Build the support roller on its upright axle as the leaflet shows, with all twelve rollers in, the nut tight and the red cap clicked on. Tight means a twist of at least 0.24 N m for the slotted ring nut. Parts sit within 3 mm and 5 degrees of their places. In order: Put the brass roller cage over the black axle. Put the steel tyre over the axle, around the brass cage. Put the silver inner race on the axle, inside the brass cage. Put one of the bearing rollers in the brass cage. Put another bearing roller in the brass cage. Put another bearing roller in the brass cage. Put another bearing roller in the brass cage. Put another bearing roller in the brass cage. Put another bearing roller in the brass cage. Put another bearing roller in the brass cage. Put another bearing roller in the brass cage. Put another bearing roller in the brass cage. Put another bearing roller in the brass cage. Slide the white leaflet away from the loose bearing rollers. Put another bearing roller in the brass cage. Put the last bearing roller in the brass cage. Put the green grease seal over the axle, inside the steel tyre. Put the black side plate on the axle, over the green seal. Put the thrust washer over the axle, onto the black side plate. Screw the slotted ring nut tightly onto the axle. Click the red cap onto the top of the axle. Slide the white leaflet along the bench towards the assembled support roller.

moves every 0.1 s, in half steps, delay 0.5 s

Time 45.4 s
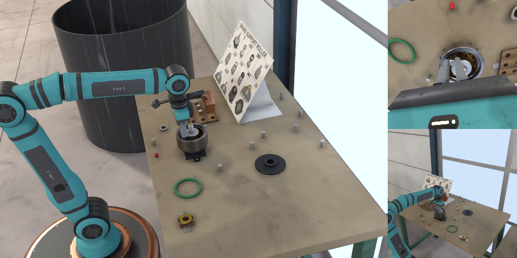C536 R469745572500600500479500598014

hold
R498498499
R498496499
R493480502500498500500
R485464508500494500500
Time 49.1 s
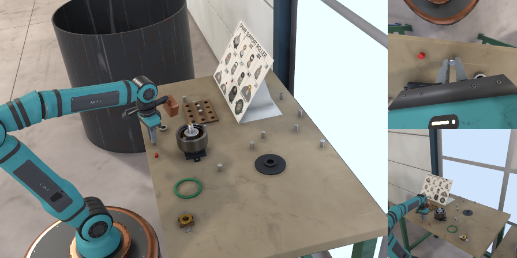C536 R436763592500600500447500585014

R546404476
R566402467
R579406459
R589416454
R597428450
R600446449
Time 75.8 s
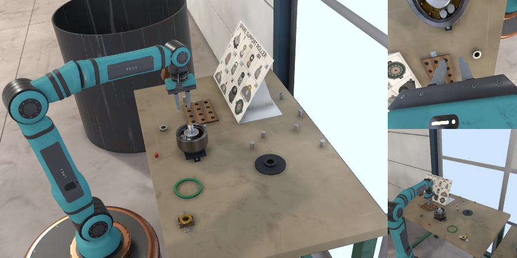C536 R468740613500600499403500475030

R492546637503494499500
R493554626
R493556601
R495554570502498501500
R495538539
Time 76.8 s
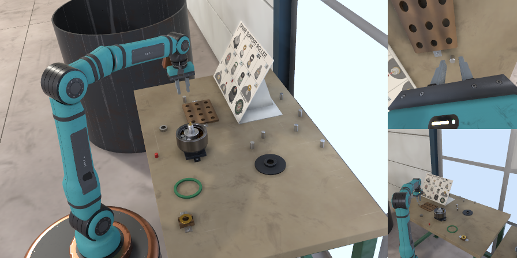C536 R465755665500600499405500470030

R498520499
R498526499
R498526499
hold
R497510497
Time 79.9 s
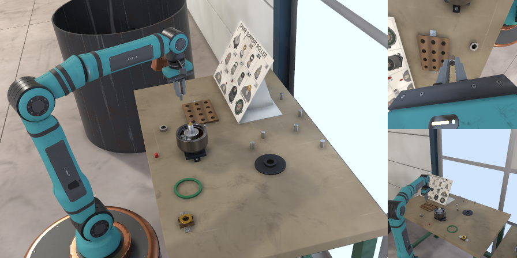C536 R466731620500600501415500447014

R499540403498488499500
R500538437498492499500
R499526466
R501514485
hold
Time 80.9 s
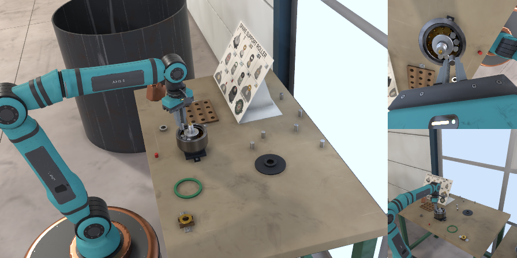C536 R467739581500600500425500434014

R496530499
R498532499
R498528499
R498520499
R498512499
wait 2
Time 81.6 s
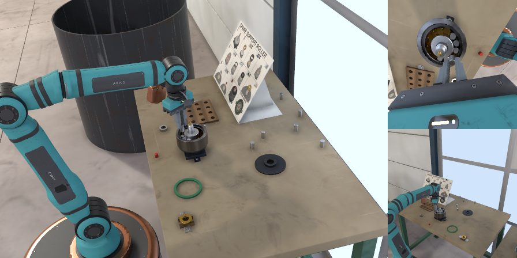C536 R467742581500600500425500434014

hold
R498498499500500500510
R498498499500500500508
hold
hold
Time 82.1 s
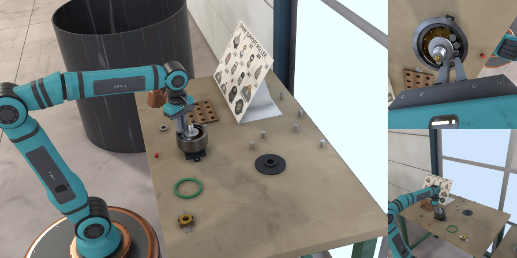C536 R467746581500600500425500434014

R497492501
R497468501
R500438500
R509414499500504500500
R522408497500510500508
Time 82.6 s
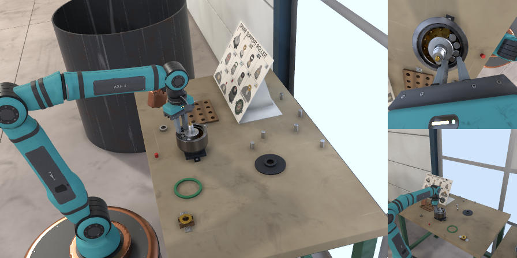C536 R467746581500600500425500434022

R555426493500516500500
R588452490500520500500
R616484487500524500500
R632508485500526500500
R636528485498528499500
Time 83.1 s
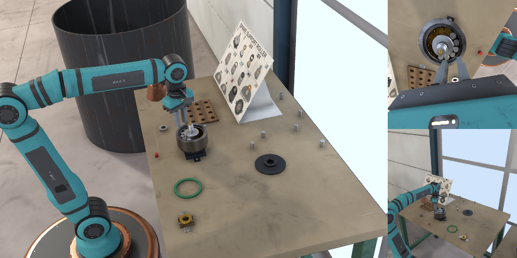C536 R467737581500600500425500434022

R636538485499528497500
R634550484499528497500
R632556485501528498500
R630562485501528498500
R627570486501528498500
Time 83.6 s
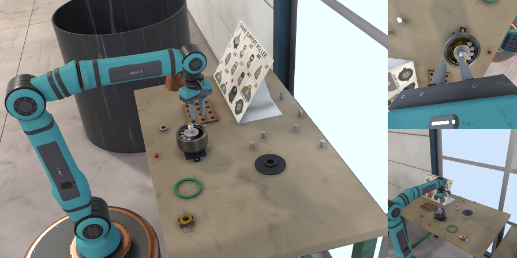C536 R486731580499600501416500446030

R620576488498528499500
R609582488498526499500
R585578491499524497500
R558568492501518498500
R530544498
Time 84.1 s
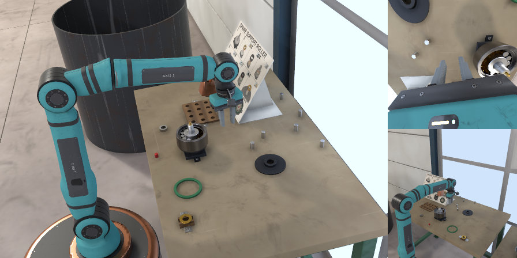C536 R512741577500600500407500463030

hold
R504508501
hold
hold
R498498499
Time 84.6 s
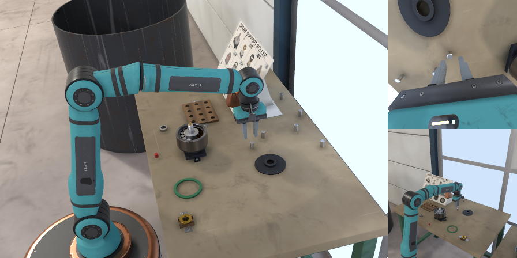C536 R531756575500600500402500478030

R498500499
R498508499
R499518497
R499524497
R498524499
R498518499
hold
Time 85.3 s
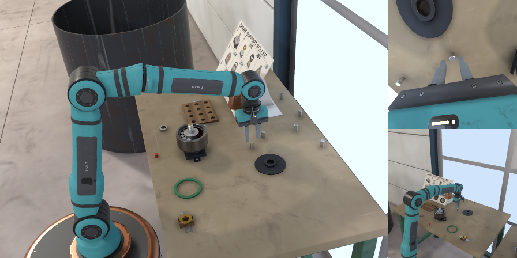C536 R532758575500600500402500479030

hold
hold
R498498499500502500470
hold
hold
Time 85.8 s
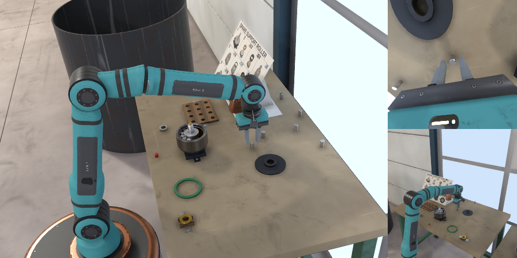C536 R532762575500600500402500479030

hold
R497494501
R494472500
R485446499
R465420499
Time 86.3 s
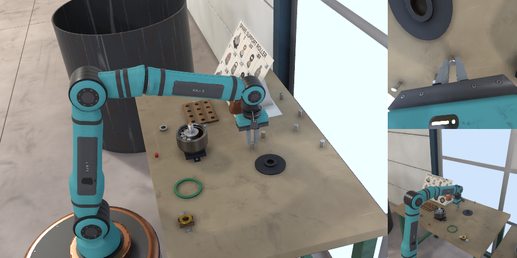C536 R532763575500600500402500480015

R440406497
R415408495
R396416494
R384430493
R375442494
R372452492
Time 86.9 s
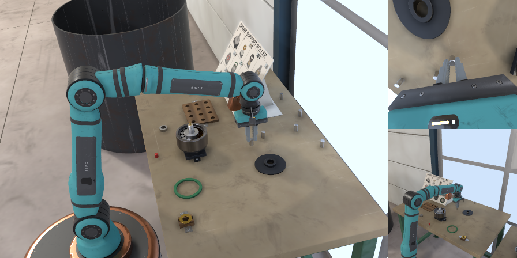C536 R530757575500600500402500480014

R370462492
R370474492
R374484491
R394500494
R419510496
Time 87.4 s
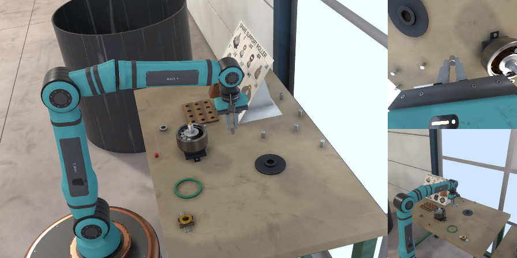C536 R511742574500600500402500480014

R453514497
hold
hold
hold
hold
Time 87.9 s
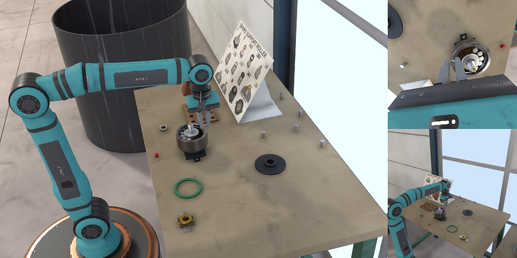C536 R487737572500600500402500480014

R498508499
R498518499
R498530499
R498532499
R498528499
R498520499
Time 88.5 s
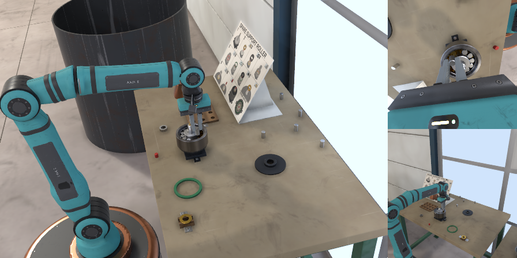C536 R481739572500600500402500480014

hold
R498504499
hold
hold
hold
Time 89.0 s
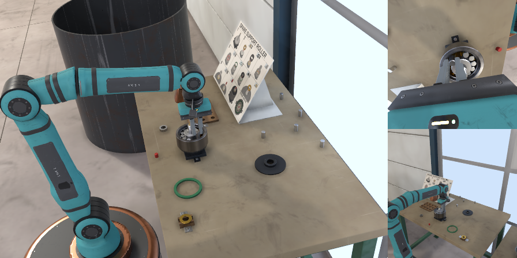C536 R481744572500600500402500480014

R498498499500500500510
R498498499500500500508
hold
hold
R500494500500498500500
R506480502500494500500
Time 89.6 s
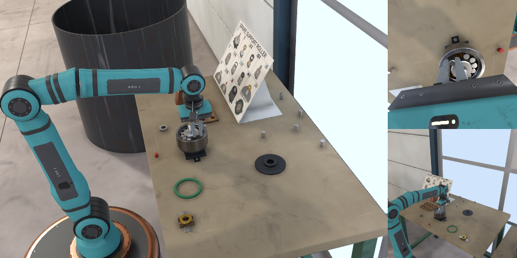C536 R481746572500600500402500480014

R519464506500488500500
R548458514500480500500
R579462522500470500500
R607478532500464500500
R623492535500460500508
R628506539500458500500
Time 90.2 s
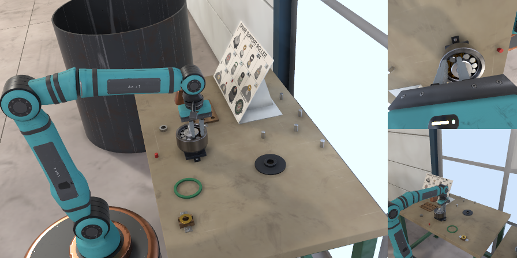C536 R481745572500600500402500479022

R631516538501456498500
R630524540501456498500
R629530537501456498500
R628536539501458498500
R625542536501458498500
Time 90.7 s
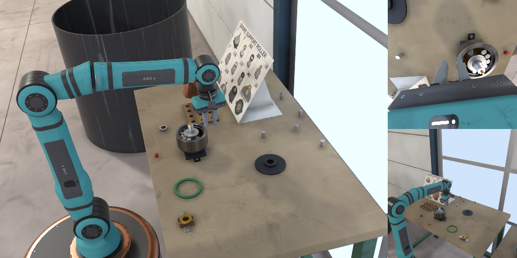C536 R496739576499600500408500461028

R619552536500458500500
R609558533500460500500
R587560525501466498500
R559556518501472498500
R531538508
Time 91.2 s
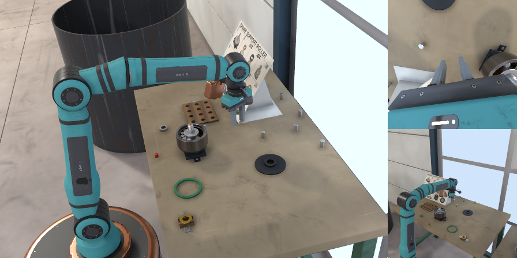C536 R522744584500600500423500436030

hold
hold
hold
hold
R498510499
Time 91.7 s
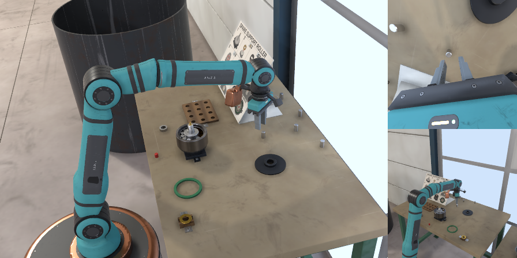C536 R542755590499600500442500419030

R496518499
R496526499
R498526499
R498518499
hold
R498502499
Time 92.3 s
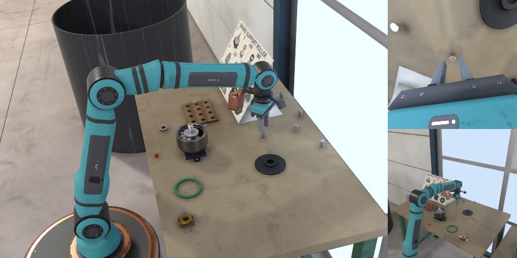C536 R544758590500600500445500417030

hold
R498498499500500500470
hold
R498498499
hold
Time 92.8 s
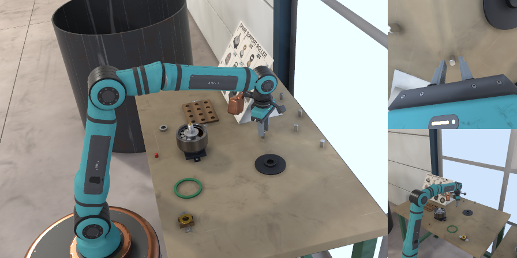C536 R544763590500600500445500417030

R494484498
R484458497500504500500
R461430491500508500500
R427412484500512500500
R398408476500514500500
R379414472500516500500
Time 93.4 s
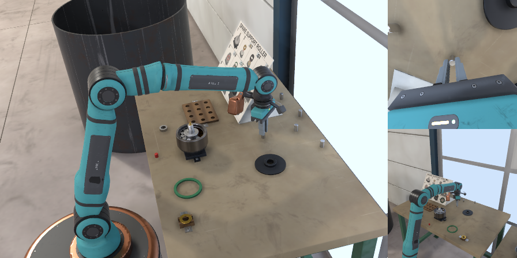C536 R544763590500600500445500417014

R367424468500516500500
R362434466500518500500
R357442466500518500500
R355450466499518502500
R353460465499516502500
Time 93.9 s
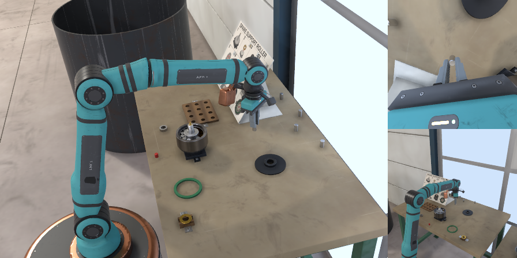C536 R533750588500600500440500420014

R353472465499516502500
R367490468500516500500
R394510475500514500500
R430522483
hold
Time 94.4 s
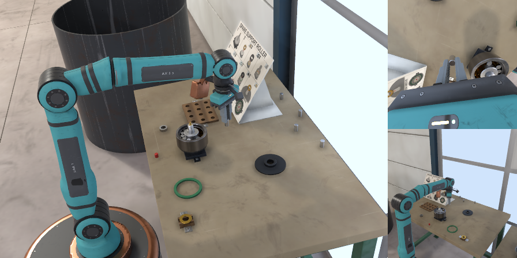C536 R506738581500600500431501428014

R482508496
hold
hold
R498498499
hold
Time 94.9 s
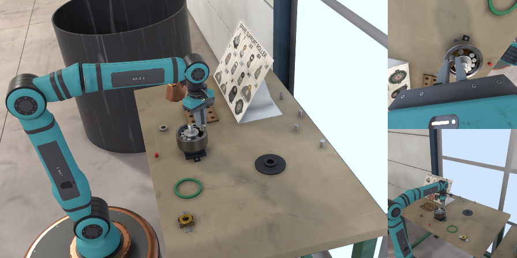C536 R485738576500600500425500434014

R498504499
R498514499
R498524499
R500532500
R500530500
R498526499
R498516499
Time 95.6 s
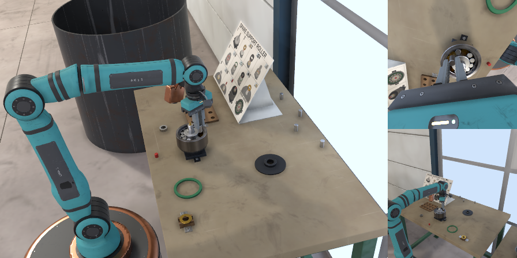C536 R484739576500600500425500434014

hold
hold
hold
hold
R498498499500502500510
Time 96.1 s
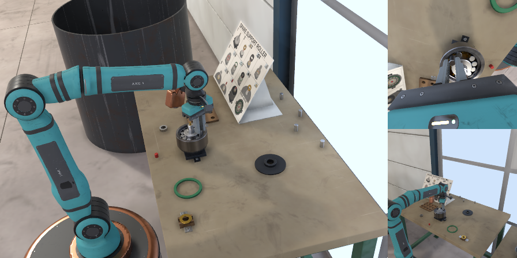C536 R484745576500600500425500434014

R498498499500502500508
hold
R498498499500500500500
R500494500
R509476499500504500500
R524454498500510500500
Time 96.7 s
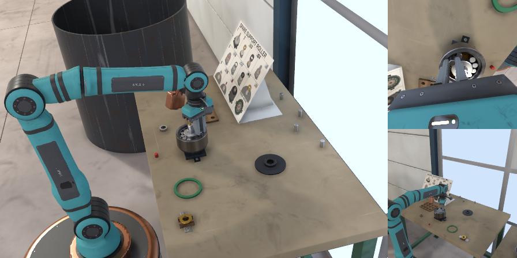C536 R484746576500600500424500434018

R561444495500520500500
R597448495500526500508
R629464493500532500500
R645480490500534500500
R651492490500536500500
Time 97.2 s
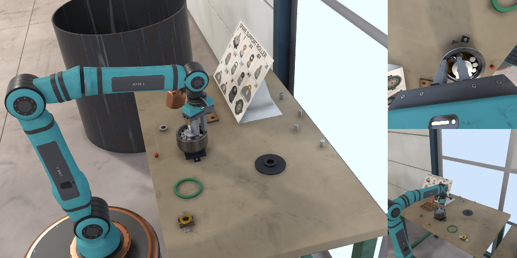C536 R485745576500600500424500436022

R653500491501536498500
R653506491499536497500
R653512491499536497500
R653516491498536499500
R653520491500536500500
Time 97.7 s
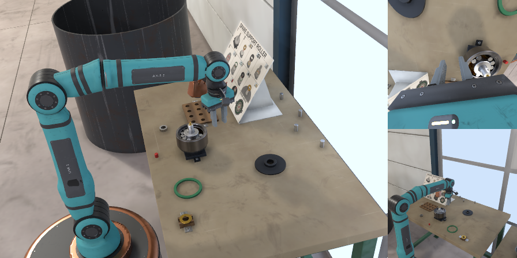C536 R505737574499600500413500451030

R651524490501536498500
R651526490501534498500
R649528489499534497500
R651532492499534497500
R649538491499536497500
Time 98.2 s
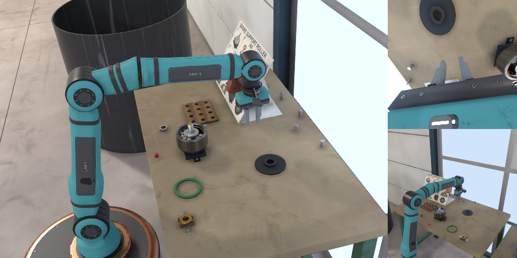C536 R535739573499600500404499474030

R647542491501536498500
R642548491501536498500
R636552491500534500500
R612556494500528500500
R582554496498524499500
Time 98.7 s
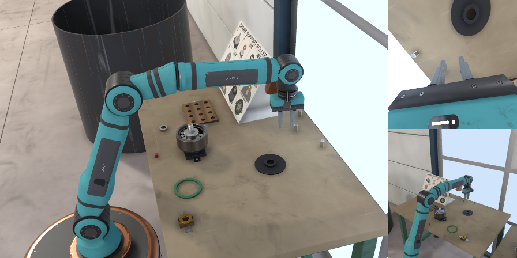C536 R565744571499600500400499497030

R545538498
R519518500499508497500
hold
R500500500
hold
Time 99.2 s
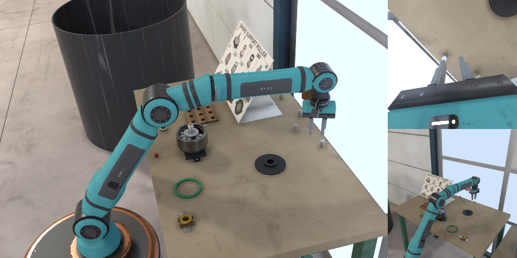C536 R592754570499600500402499520030

hold
R500508500
R500518500
R500524500
R500524500
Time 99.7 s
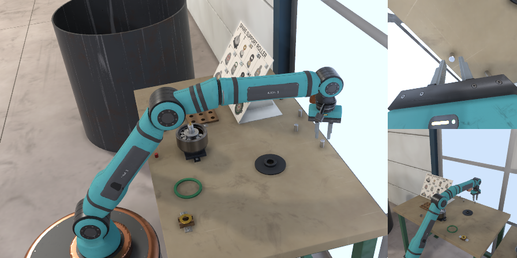C536 R596758569500600500403500525030

R497516501
R497510501
hold
hold
hold
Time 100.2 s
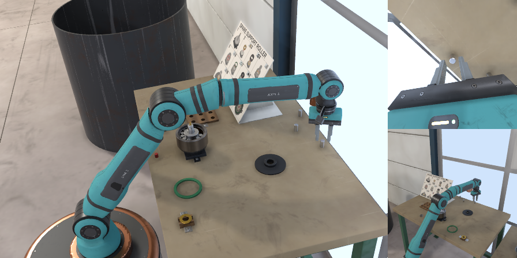C536 R596761569500600500403500525030

R498496499500500500470
hold
hold
R497498501
R493486502
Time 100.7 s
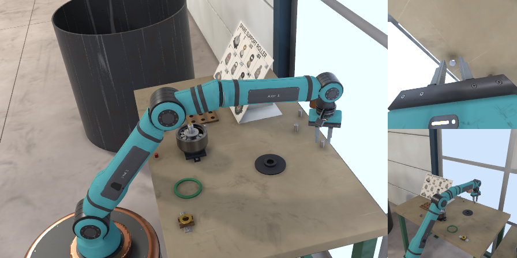C536 R596763569500600500403500525030

R483464501
R458442500
R424424500501502498500
R392420501
R371422501
R360432501500502500500
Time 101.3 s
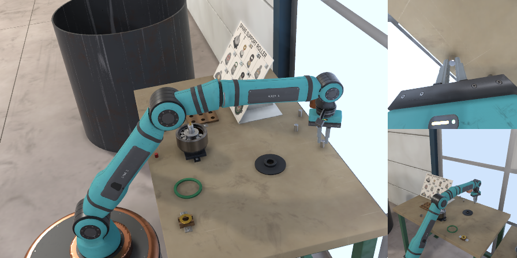C536 R596763569500600500403500525014

R356438502
R354444501499504502500
R351446502
R349450502
R349452502502502501500
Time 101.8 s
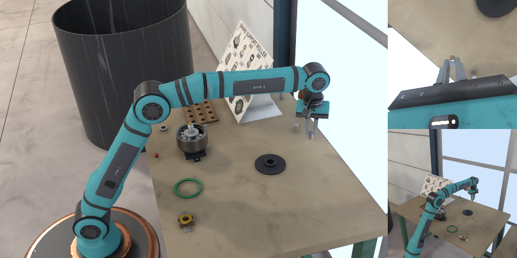C536 R582751569501600500403501525014

R348456499
R348460499502504501500
R348464499
R348468501
R346472501499502502500
